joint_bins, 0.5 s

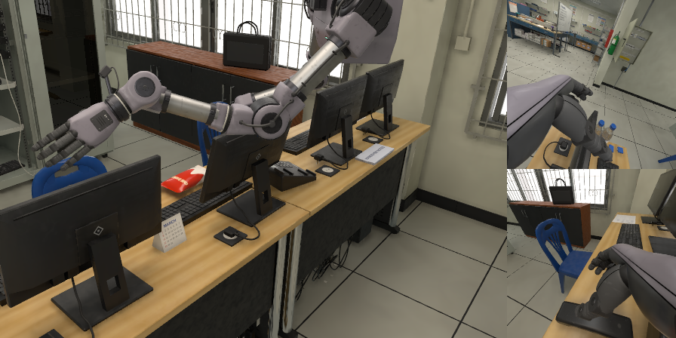R joints -12 28 80 157 74 -26, 295 -543 126, 44 -37 -82, -64 -77 0, 71, tips 15 4 125, 24 90 125, 5 90 125, -15 90 122, -37 90 109. L joints 37 7 70 -22 -51 97, 749 389 494, 78 -22 -59, -28 -96 0, 96, tips 15 12 123, 26 -105 124, 5 -106 125, -16 -106 122, -40 -102 103. Torso joints 691. Base. Camera 422 1360 894, -10 -90 -43, -99 9 4

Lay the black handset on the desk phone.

150 115 87 113 95 113 190 128 128 128 128 128 128 128 128 128 128 128 128 128 128 128 128 128 128 128 128 128 255 128 128 128 128 128 128 128 128 128 128 128 128 128 128 128 128 128 128 128
